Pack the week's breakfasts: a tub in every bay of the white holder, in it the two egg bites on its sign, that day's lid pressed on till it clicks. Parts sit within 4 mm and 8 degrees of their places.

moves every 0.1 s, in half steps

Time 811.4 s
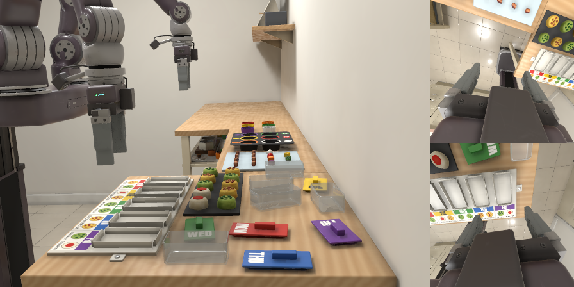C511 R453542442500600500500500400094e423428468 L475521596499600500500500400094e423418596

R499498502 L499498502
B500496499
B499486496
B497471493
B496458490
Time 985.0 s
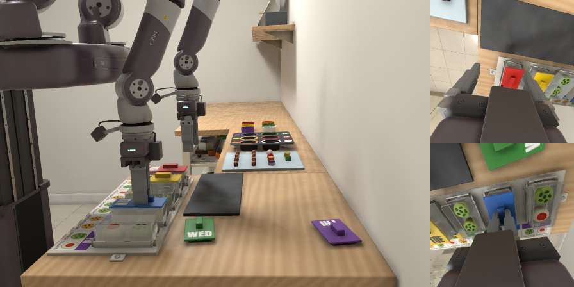C511 R460570463500600500492500400013e479447472 L481559544500600500492500400094e498434546

R498496499
R498494499
R498494499500498500515
hold
hold
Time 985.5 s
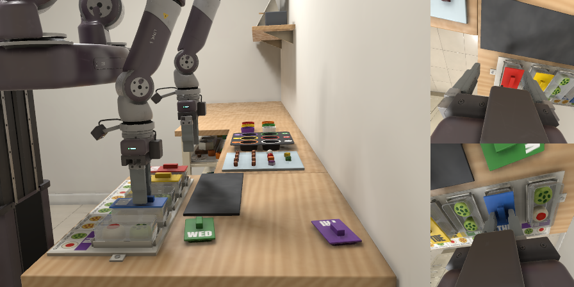C511 R460569463500600500493500400028e479446472 L481559543500600500492500400094e498434546

R497498501
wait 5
R497500498
hold
hold
hold
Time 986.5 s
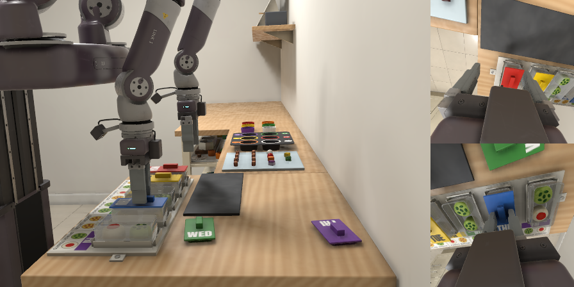C511 R460569463500600500493500400028e479446472 L481559543500600500492500400094e498434546

R499486497
R502472497500502500500
R522470493500510500500
R546476486500520500500
R568488479500530500500
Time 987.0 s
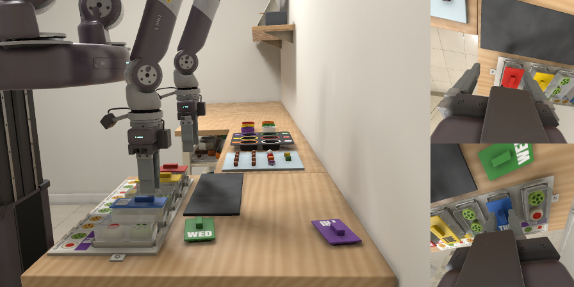C511 R467563461500600500483500402028e480439467 L481559544500600500492500400094e498434546

R582500476500536500500
R587508475500538500500
R587510475498538499500
R586508474498538499500
R587508475498538499500
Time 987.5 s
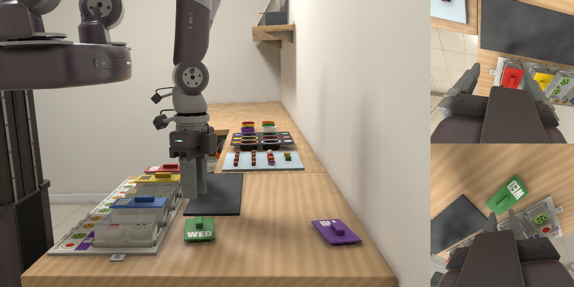C511 R491566455499600500450499414028e487439455 L481559543500600500492500400094e498434546

R586508476499538497500e534514472 Le498500499
R586508476501538498500
R585510475500538500500
R586510474498538499500
R586508474498538499500
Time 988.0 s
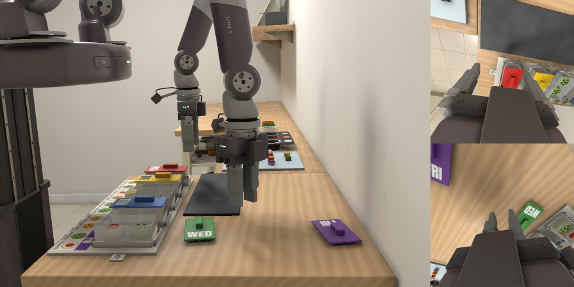C511 R515568449499600500423499436028e495444448 L481559543500600500492500400094e498434546

R586506476499538497500
R585508475499538497500
R586508474499538497500
R586508474498538499500e523548484 Le498500499
R587508475498538499500
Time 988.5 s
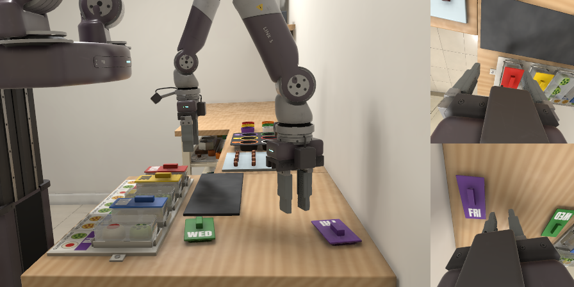C511 R538571443499600500405499468028e499454443 L481559543500600500492500400094e498434546

R583508477499536497500
R578506478499534497500
R557504483499526497500
R534504489499516497500
R515500496
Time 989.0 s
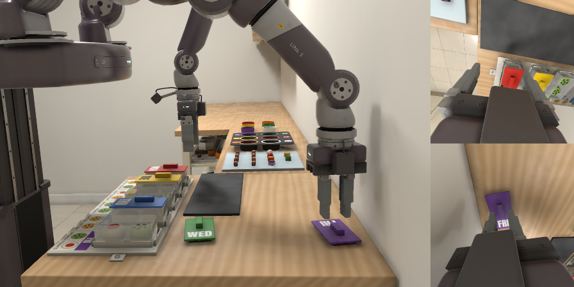C511 R554573439499600500400499491028e501470440 L481559543500600500492500400094e498434546

R503500499500502500500
hold
hold
R497498501
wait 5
R497498501
hold
hold
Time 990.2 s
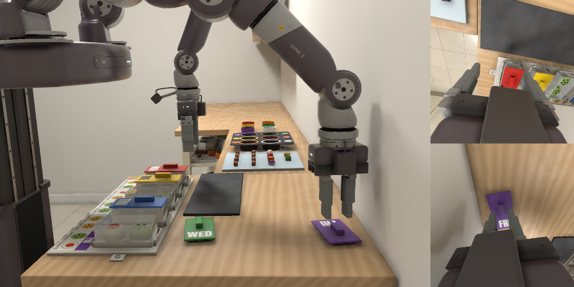C511 R555573439499600500400499491028e501472440 L481559543500600500492500400094e498434546

R498510506
R500524510
R499534509
R498532503
R497518501
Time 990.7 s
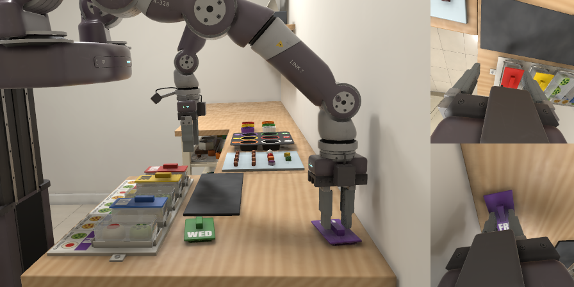C511 R555579441499600500400499491028e500480441 L481559543500600500492500400094e498434546

hold
hold
R497498501
hold
R497498501501500498482
hold
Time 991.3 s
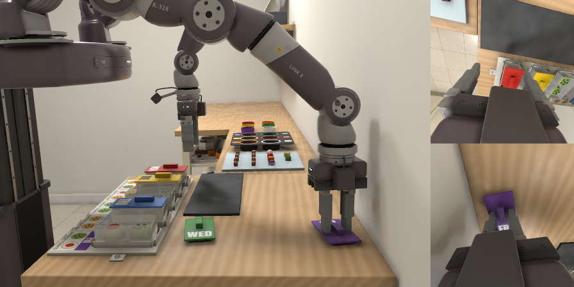C511 R555580441500600500400500491016e499481441 L481559543500600500492500400094e498434546

hold
R496498499500500500495
hold
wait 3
R496484499500498500500
R490468500500494500500
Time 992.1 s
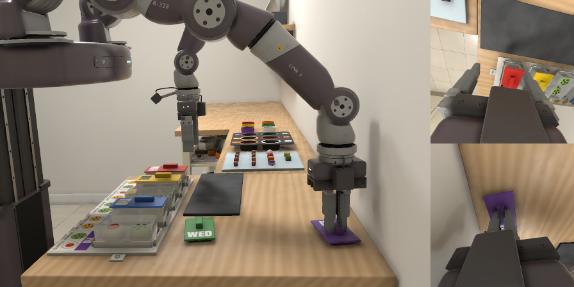C511 R555579441500600501400500490013e500479441 L481559543500600500492500400094e498434546

R468454500500486500500
R440452500499478502500
R420460501499470502500
R410474501501464503500
R405484501502462501500
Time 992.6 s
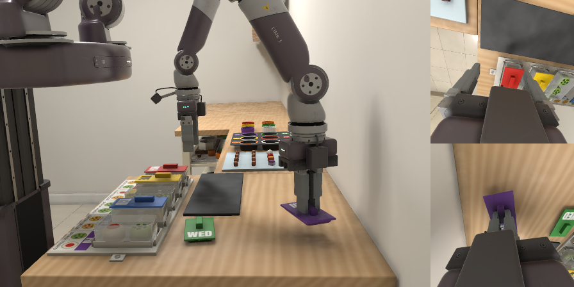C511 R539569441500600500405500469013e500455441 L481559543500600500492500400094e498434546

R405490501502462501500
R406492499499462502500
R406492499499462502500
R407490502501462503500
R405490501501462503500
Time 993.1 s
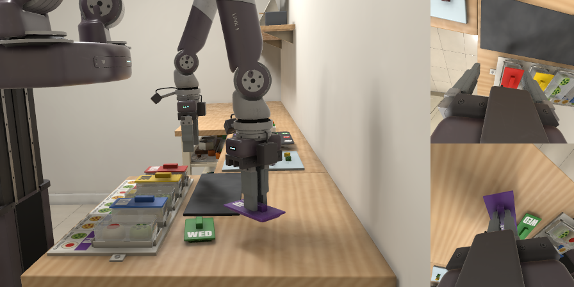C511 R515567440500600500422500438013e496443440 L481559543500600500492500400094e498434546

R408490500500462500500
R408490500500462500500
R408490500502464501500
R408492500499464502500
R408492500499462502500
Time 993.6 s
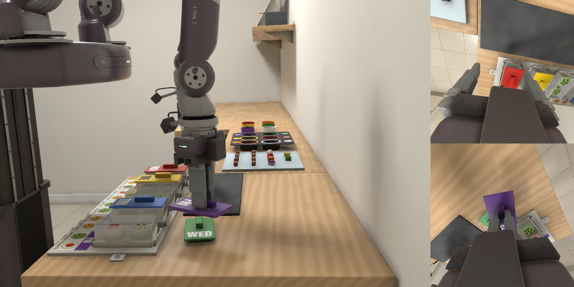C511 R491565440500600500447500415013e491438439 L481559543500600500492500400094e498434546

R407492502500462500500
R407492502502464501500
R408492500500464500500
R412496501500464500500
R417502501499466502500
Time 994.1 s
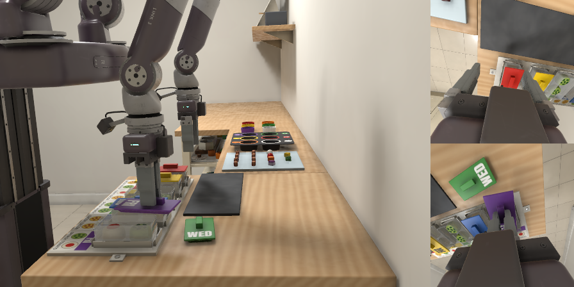C511 R467563439501600500479500402013e488440437 L481559543500600500492500400094e498434546

R440508500499476502500
R464512500500488500500
R483510500
R494504501500498500500
Re518508495
